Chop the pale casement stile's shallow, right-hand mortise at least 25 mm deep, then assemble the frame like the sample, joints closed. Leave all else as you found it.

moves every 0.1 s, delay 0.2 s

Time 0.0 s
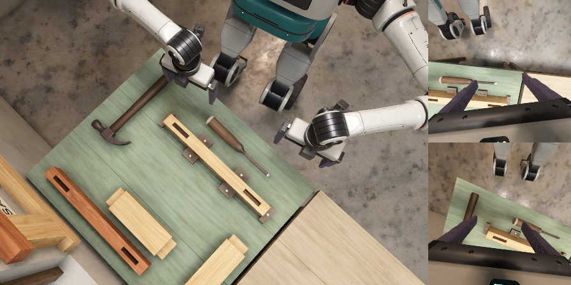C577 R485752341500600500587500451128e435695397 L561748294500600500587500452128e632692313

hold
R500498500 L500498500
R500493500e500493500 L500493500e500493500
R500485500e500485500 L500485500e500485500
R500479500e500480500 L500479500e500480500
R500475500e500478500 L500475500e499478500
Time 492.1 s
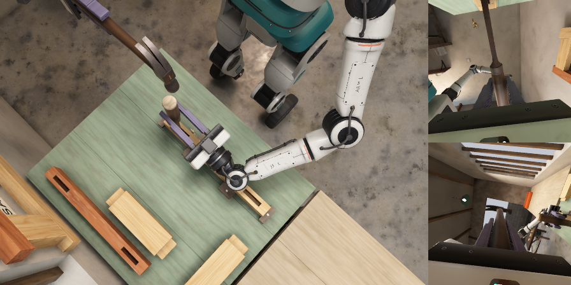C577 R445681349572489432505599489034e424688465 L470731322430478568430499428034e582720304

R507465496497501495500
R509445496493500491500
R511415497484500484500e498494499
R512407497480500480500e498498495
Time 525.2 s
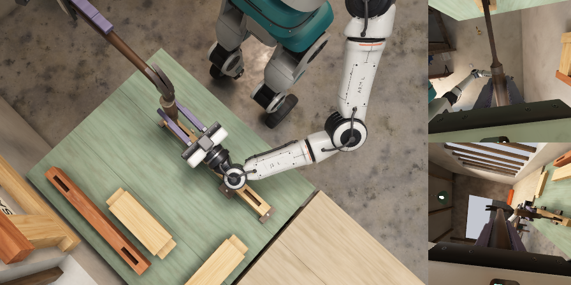C577 R442693351573505432492600499036e424688465 L468731324430487571429500430035e582718302

R509447495493500491500
R512415496484500484500
R513407497480500480500
R506451499488500489500
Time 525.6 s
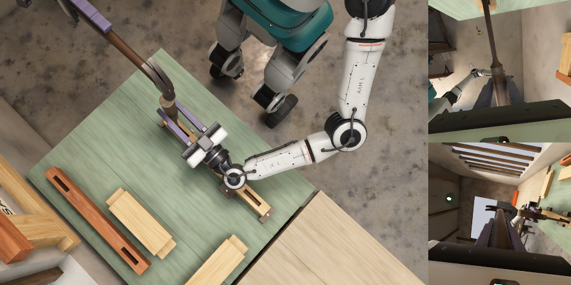C577 R444683350572492431503600492034e424690466 L468731323430487571429500430034e582718302

R496518501502499503500
R485597503520500519500e499491506
R479636506528501528500e499492505
R488578505515501515500e500500501
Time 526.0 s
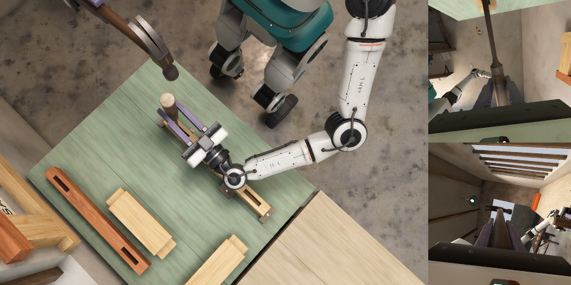C577 R447665349571476434514597480034e424690464 L468731324430487571429499430034e582718302

R500499500501501498500e501502502
R501452496501501496500
R498430495502500496500
R499443497500500497500
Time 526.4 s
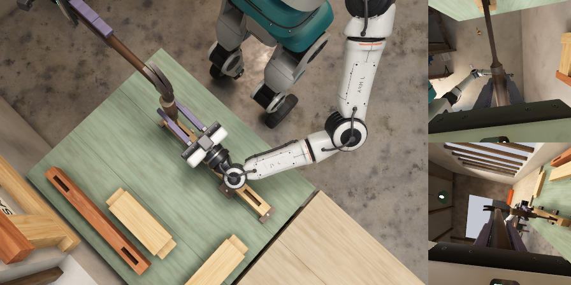C577 R442693351572499431497600496034e424690465 L468731324430488571429499430034e582718301

R500479499
hold
R499495500496500496500
hold
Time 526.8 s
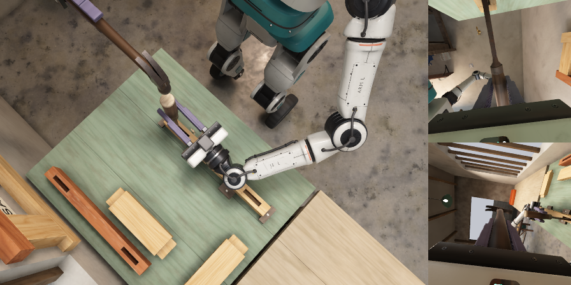C577 R442674349572502431499600501034e422684464 L468731324430487571429499430034e582718302

hold
R500498499497500497500
hold
R507480498489500491500
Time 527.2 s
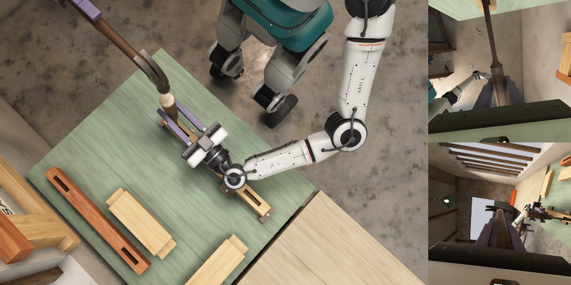C577 R441674350572500431500600500034e423684464 L468731324430487571429500430034e582718302

R517448497474500480500
R516453498475500480500
R504495501492500493500
R493560502511500512500
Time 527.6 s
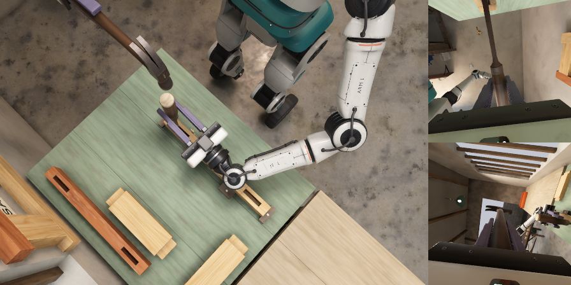C577 R445664349570478432513598482034e423689464 L468731324430487571429500430034e582718302

R482627506526500527500e498488506
R483615507523500523500e499492504
R495526503504500503500e501501502
R505482498500501496500e501497506
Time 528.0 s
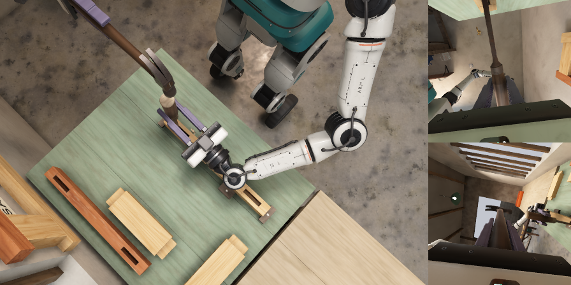C577 R443689350573501431496600497034e424688465 L468731324430487571429499430034e582718302

R508457496497501495500e499493504
R511428495489500489500e499496500
R512405495480500480500e499503493
R509425497483499483500e500507492
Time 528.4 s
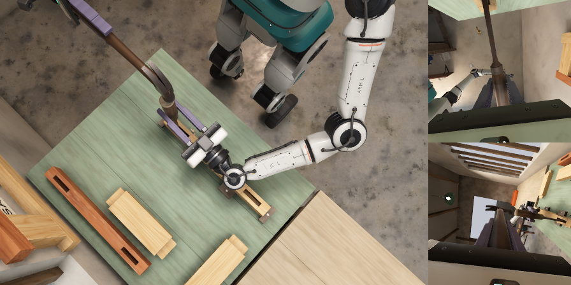C577 R444683350572491431504599491034e424689465 L468731323430487571429500430034e582718302

R501481501495499495500e500503497
R491558502511500511500e501498506
R481628505525501527500e501496507
R483616507523501523500e501500503
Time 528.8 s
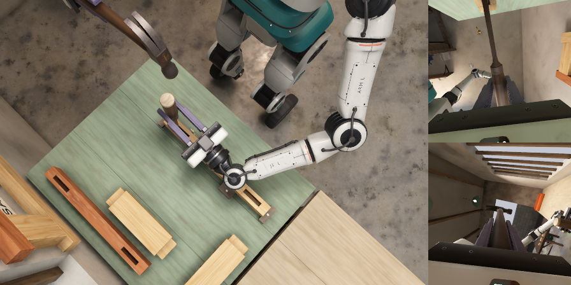C577 R447662349570471435518596477034e424689464 L468731323430487571429499430034e582718302

R495528503504500503500e501504500 L501507499
R501475497502501497500e498492502
R499437494503501497500e494479499
R498431496504500499500e494478496
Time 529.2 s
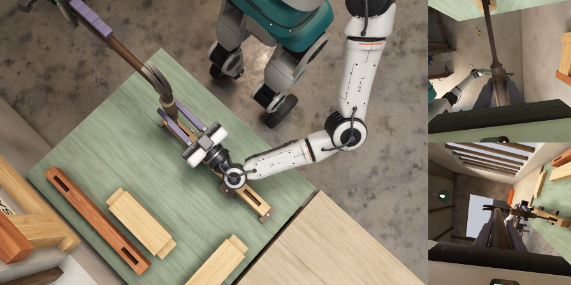C577 R441695351573498432498600495035e424691465 L468731324430488571429499430034e582718302

R499462499502500500500 L501506500
R500489499
hold
R500496499496500495500
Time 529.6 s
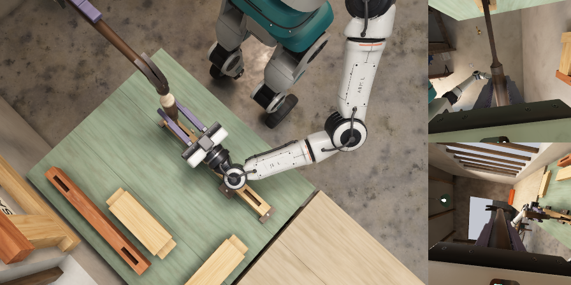C577 R441675349572504431497600503034e422683464 L468731324430487571429499430034e582718302

R500496499496500495500
hold
R500497500
R507480500488500491500
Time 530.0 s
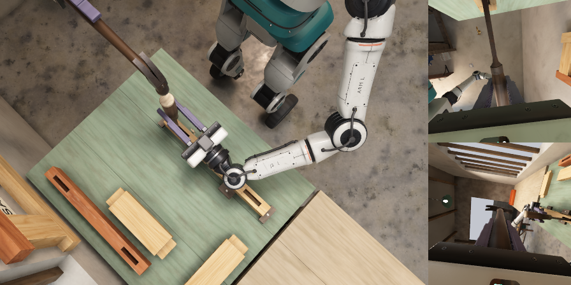C577 R441674349572501431500600501034e422683464 L468731324430487571429500430034e582718302

R519447499474500479500
R518451501475500479500
R506494503491500493500
R493560502511500512500
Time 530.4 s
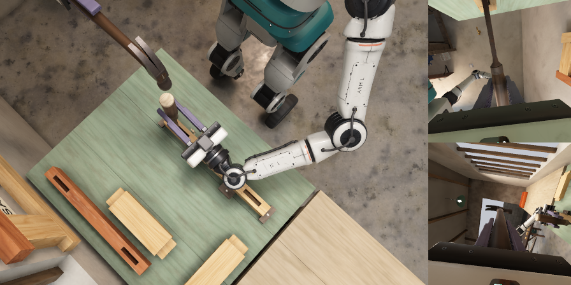C577 R445664349570478432513598483034e423688464 L468731324430487571429499430034e582718302

R482628505527500528500
R483615506523500523500
R496527503503500502500e500498502 L501507499
R505482498500501496500e499490506
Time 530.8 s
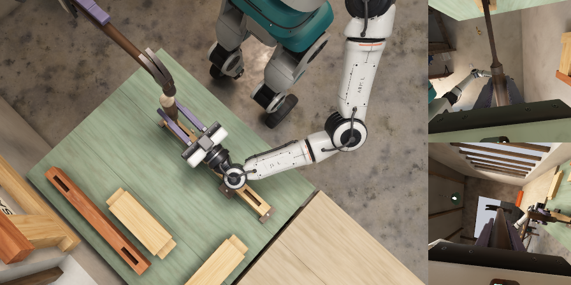C577 R443689350573502431496600498034e424689466 L468731324430487571429499430034e582718302

R507457496497501495500e499490506
R510427496488500489500e499496500
R512405496480500480500e499503493
R509425497484500483500e500506493 L501506499
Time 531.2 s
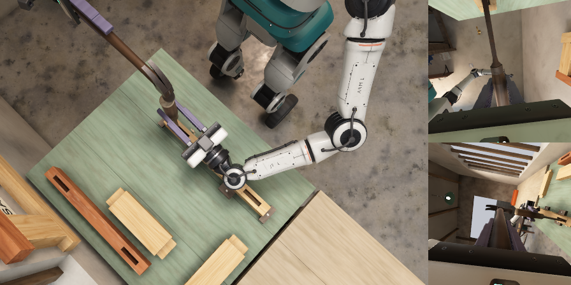C577 R444683350572491431504599490034e424689466 L468731323430487571429500430034e582718302

R501482500495499494500e501505498
R491559501511500511500e501499505
R481629505526501527500e500496505 L500507500
R483616506523501523500e501499504
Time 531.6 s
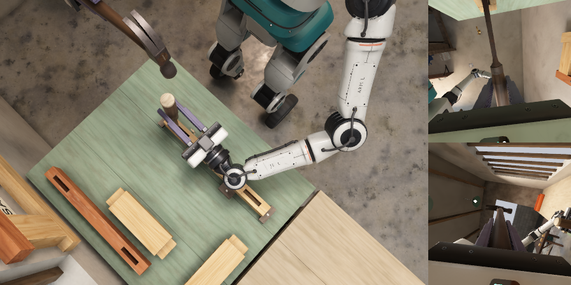C577 R447665350570474434516596479034e424689465 L468731323430487571429499430034e582718302

R496527503503500503500e501503501
R502473498502501497500e498492501
R500433494503500497500e494479497 L501503499
R498428496500500496500e494480495 L501504499
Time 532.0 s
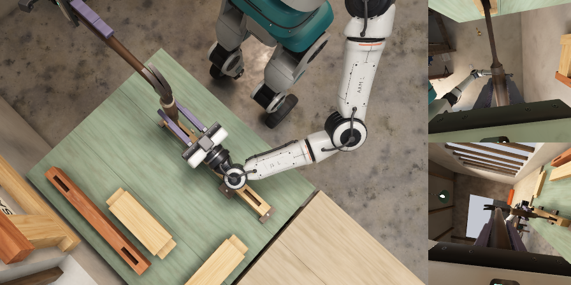C577 R442694351572499431498600496034e424689466 L468732324430488571429500430035e582718302

R499463499500500498500e497491496
Re500501499 L500505500
hold
R500496499496500496500
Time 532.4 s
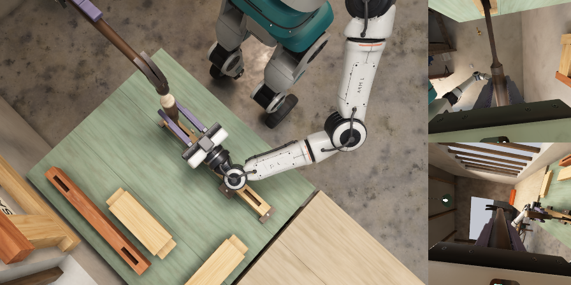C577 R442674350572502431498600501034e422683464 L468732323430488571429500430034e582718302

hold
hold
R512467501481500484500
R521445503469501474500
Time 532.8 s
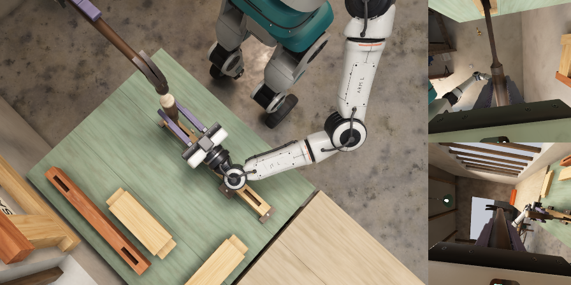C577 R441674350573500431500600500034e422683464 L468732323430488571429500430034e582718302

R512473504
R499527502502500502500
R487595502520500521500
R481635505527500529500
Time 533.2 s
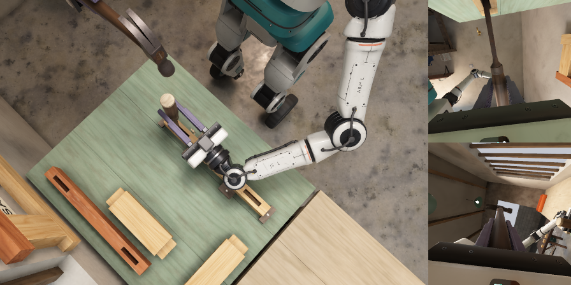C577 R447661351568466435522594473034e425692465 L468732323430488571429500430034e582718302

R489578505514500514500
R501498500499501497500
R507464497496501494500
R509445496492500491500 L501506499
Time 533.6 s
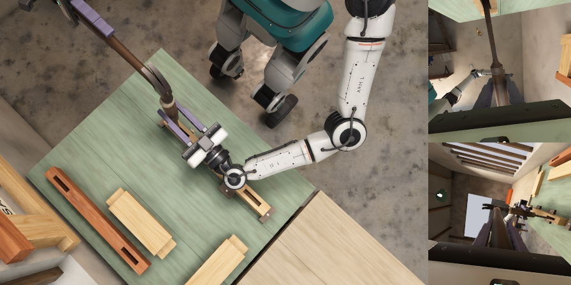C577 R442697352573498431498600495036e425692466 L468732324430488571429500430034e582718302

R510414496484500484500e498494499
R511407497480500479500e498498495 L500505500
R505451500488500488500e500503496
R497519501503499503500e501501501
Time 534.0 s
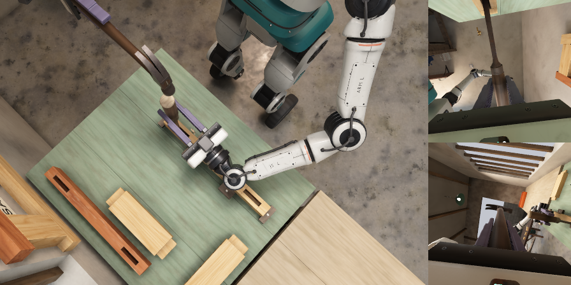C577 R445674351571480432511598483034e425691467 L468732323430488571429500430034e582718302

R486597502520500520500e500495505
R481636505527501528500e500499502
R489578504514500514500e501503500
R500496500499500498500e501502501
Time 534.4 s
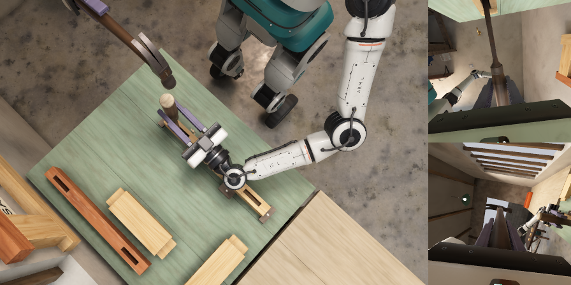C577 R443690351572499431498600496034e424689467 L468732323430488571429500430034e582718302

R501451495502501496500e497486503
R499426493503501496500e493477497
R498441496500500497500e495483496
R499479500e498494497
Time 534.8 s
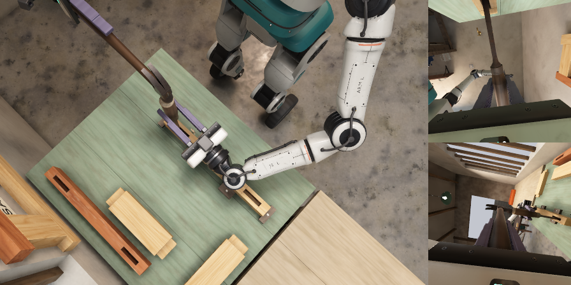C577 R442689351572499431499600497034e424689466 L468732323430488571429500430034e582718302

Re500501499
hold
R503491499494500494500
R513465498481500484500
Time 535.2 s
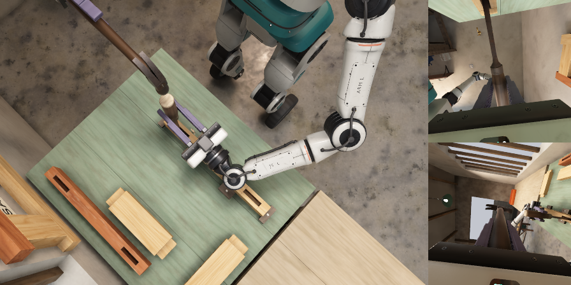C577 R441675351572501431499600500034e423683465 L468732323430488571429500430034e582718302

R520445499471501476500
R512472502482500485500
R499525503502499503500
R487595503520500521500
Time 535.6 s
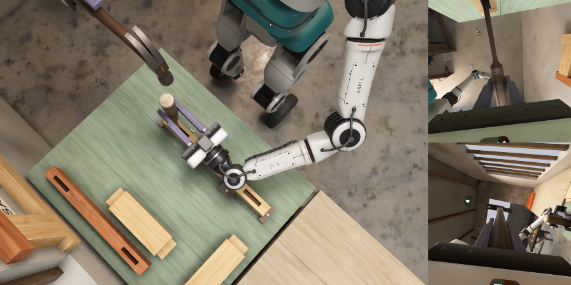C577 R446662350569470434519595477034e424690466 L468732323430488571429500430034e582718302

R481635506527501529500
R489578505514500514500
R500500500500501498500
R507465496497501494500
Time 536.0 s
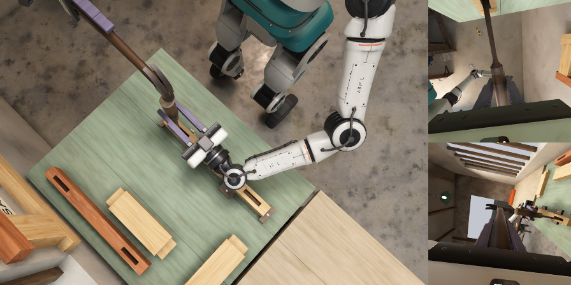C577 R443695352573502431494600497035e424690467 L468732324430488571429500430035e582718302

R509445496493500491500
R511414496484500484500
R511407497480500480500
R505452499489500488500 L501504500
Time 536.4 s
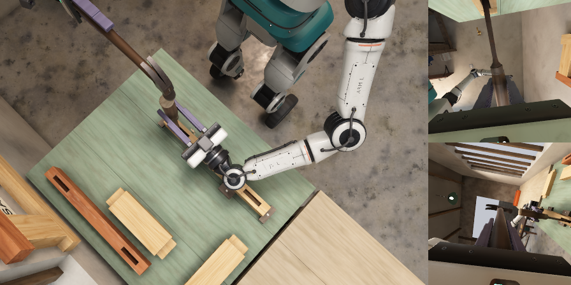C577 R445680351572486432507599487034e425692466 L468732323430487571429500430034e582718302

R496519501503500502500e499493503
R486597502520500520500e499488508
R481635506527500529500e500495504
R489578505515500514500e501502501 L500505499
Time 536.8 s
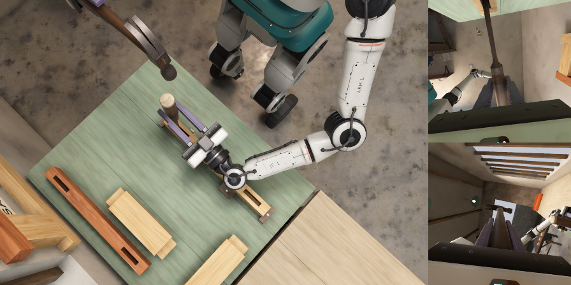C577 R447667351570474433516596479034e425691466 L468732324430487571429499430034e582718302

R500497500500501498500e500500501
R501451495502501497500e496485501 L501505499
R498427493503500497500e493477496
R498441496500500497500e495484495
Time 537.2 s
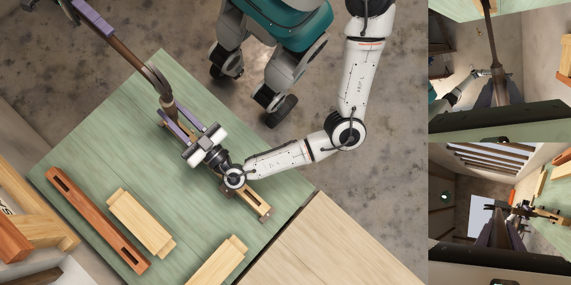C577 R442695352572497431499600495034e425691466 L468732324430488571429499430034e582718302

Re499496499
R499496500 L500506500
hold
hold
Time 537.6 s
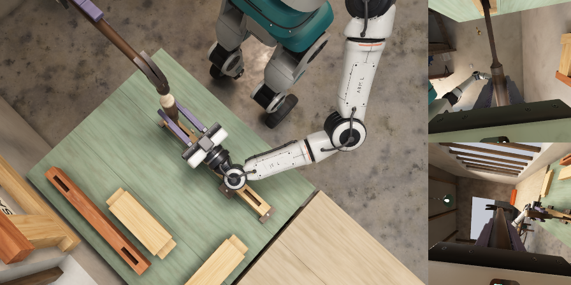C577 R442676350572501431500600501034e423683466 L468732323430487571429500430034e582718302

hold
R500498499
hold
R500498499497500497500
hold
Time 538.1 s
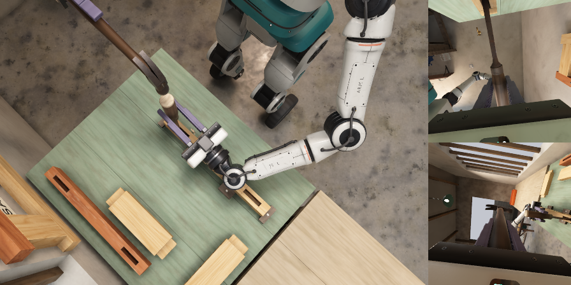C577 R442675350572500431500600500034e423684465 L468732324430488571429499430034e582718302

hold
R512466500482500485500
R520442501469501475500
R512470503
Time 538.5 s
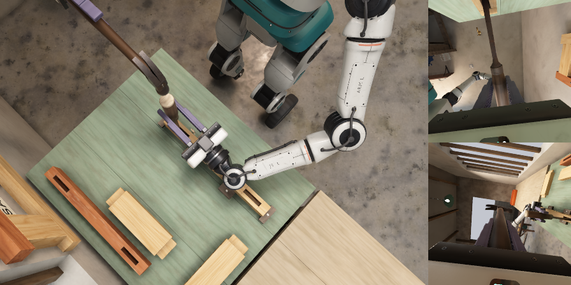C577 R442675350572499431500600500034e423684465 L468732324430488571429499430034e582718302

R499526502501500502500
R487595502520500521500
R481635505528501528500
R489577505515500514500
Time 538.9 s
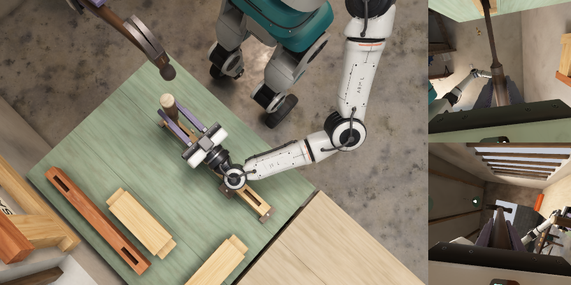C577 R446673351571479433512598482034e425690467 L468732324430487571429499430034e582718302

R501500500500500498500
R507465497497501495500
R509445496493500491500 L501505499
R511414497484500484500 L501505500
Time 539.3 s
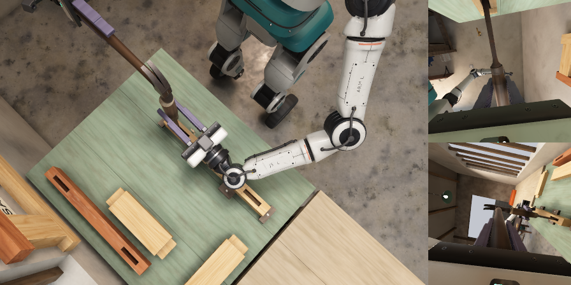C577 R443695352572495431501600493034e425693467 L468732324430487571429499430034e582718302

R511407497480500480500e498499494
R505451499489499489500e498497496
R497518501503499503500e500499501
R487597502519500520500e501498505
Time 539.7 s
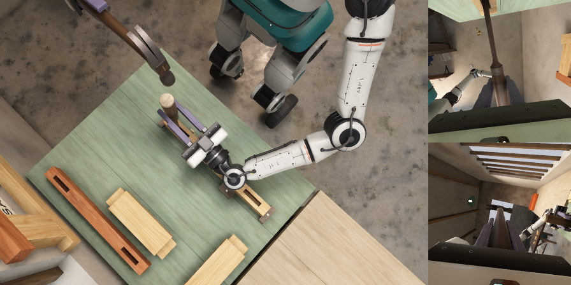C577 R447665351568468434519595475034e425692466 L468732324430487571429499430034e582718302

R481636505527501528500e500498502
R489578504515501514500e501501502
R500497500502501500500e500500501
R501450495504501498500
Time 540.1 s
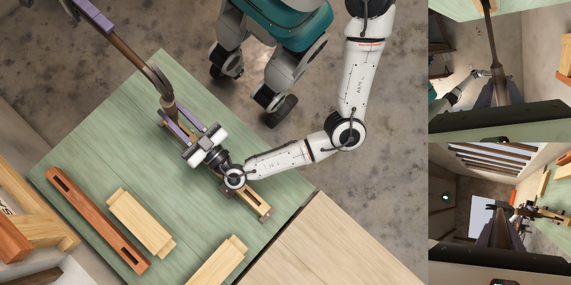C577 R443695352573502431495600497036e424689467 L468732324430488570429500430034e582718302

R498427493505501498500
R498441496501500498500
R500478499
hold
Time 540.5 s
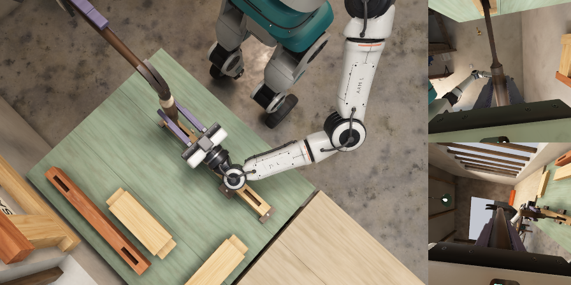C577 R442680351572500430499600499034e423686466 L468732323430487571429500430034e582718302

R500495500495500496500
hold
hold
R511466500481500484500
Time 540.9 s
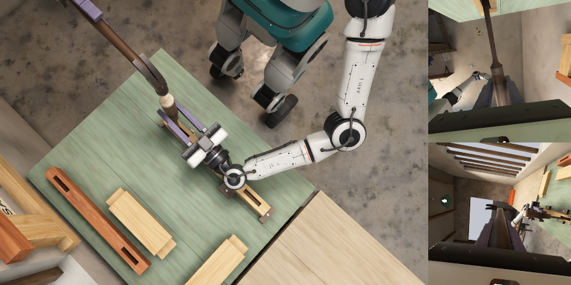C577 R442675351572500431500600500034e423685466 L468732324430487571429499430034e582718302

R519442502468500474500
R510470504
R499526502502500502500
R489595502520500521500
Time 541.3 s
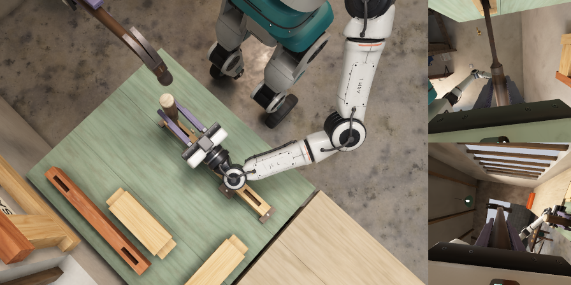C577 R446663351569470434519595476034e425692466 L468732324430487571429499430034e582718302

R483635505527501529500e498491503
R490578504515500514500e499495501
R500499500502501499500e501500503
R506465497499501496500
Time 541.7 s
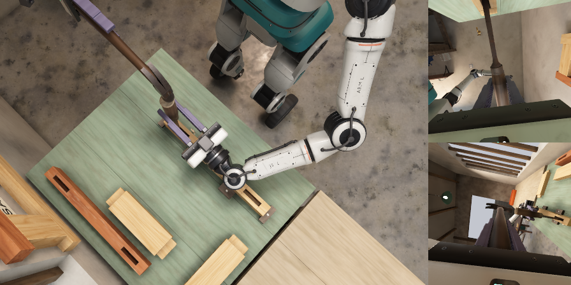C577 R442697353573500432495600495038e425692466 L468732324430488571429499430035e582718302

R508446497494501492500
R509414496484501484500
R509407497480500480500
R505451500489499488500
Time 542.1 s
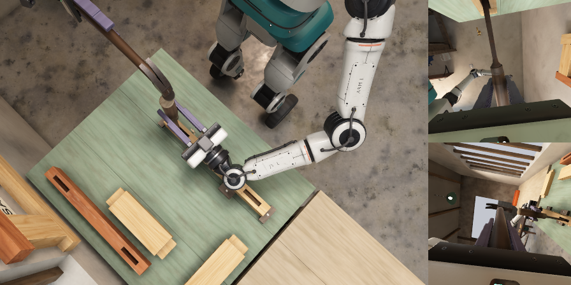C577 R445681352571486431507599487034e425691468 L468732323430487571429499430034e582718302

R498518501503499502500
R488597502519500520500e499493505
R482636505527501529500
R490578504515501514500
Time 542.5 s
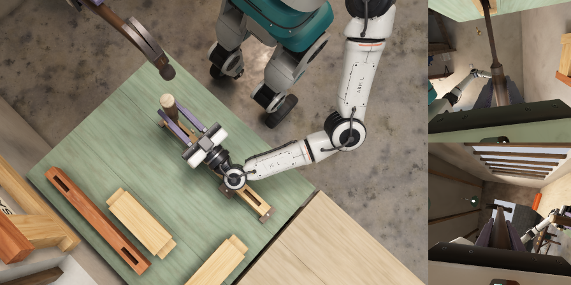C577 R446668351570475433516597480034e425692467 L468732323430487571429499430034e582718302

R500499500501501498500
R500451494503501497500
R498427493505500498500
R498440496501500498500
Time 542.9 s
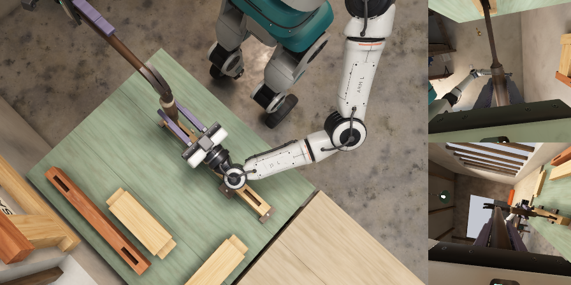C577 R442695353572498431498600495034e425692467 L468732324430488571429499430034e582718302

R500478499
R499495500
R499494500495500496500 L501506500
hold
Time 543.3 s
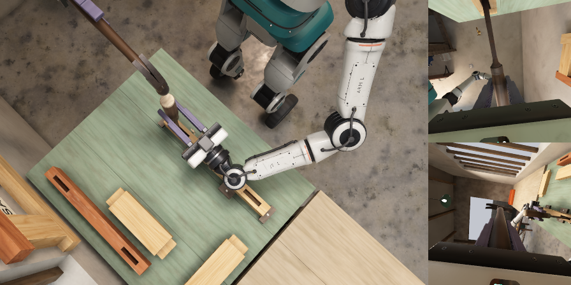C577 R442676351572503431498600502034e423684466 L468732323430488571429499430034e582718302

hold
R512467499481500484500
R521443499468500474500
R511471501
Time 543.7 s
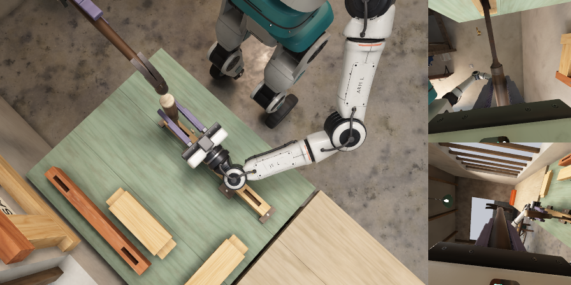C577 R442674351572497431502600498034e424688466 L468732323430488571429499430034e582718302

R499526502501500502500
R489596503520500521500e498486508 L500505500
R483635506528501529500e498488505
R490578505515501514500e500499502 L500506499
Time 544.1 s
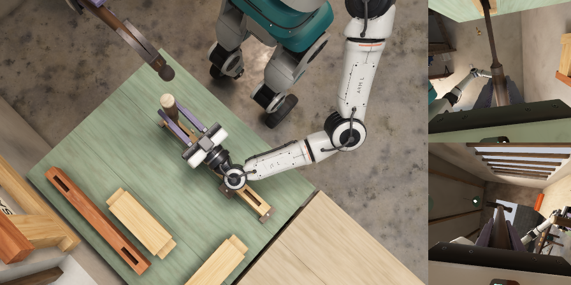C577 R446668351570472434517596478033e425693466 L468732323430487571429499430034e582718302

R500497500500500498500e501501502
R501449494502500497500e496485500 L501506499
R498426493505500497500e492474496
R498440496e494482495
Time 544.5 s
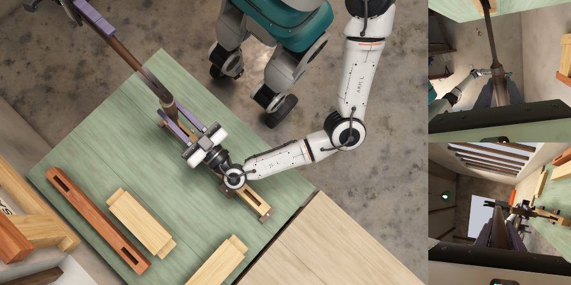C577 R442696353572496431499600493033e425692467 L468732324430488571429499430034e582718302

R500478499499500498500e498495497
Re500501499
Re501504500
R500496500
